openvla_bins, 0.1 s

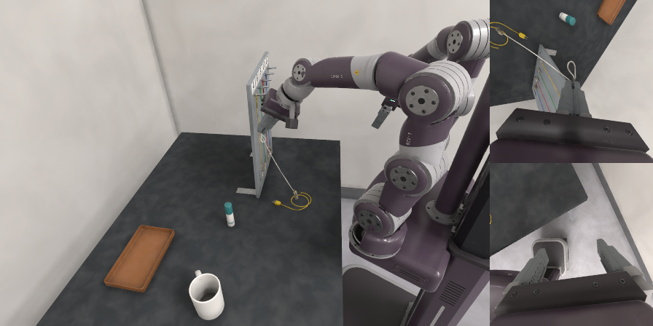R 516 -171 1143, -19 67 71, 52 -54 65, 94. L 53 -104 874, -45 50 75, -89 -36 -29, 3. Base. Camera 789, -9 -79 -60

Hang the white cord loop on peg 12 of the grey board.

128 128 128 128 128 128 255 136 125 135 122 132 141 16 128 128 128
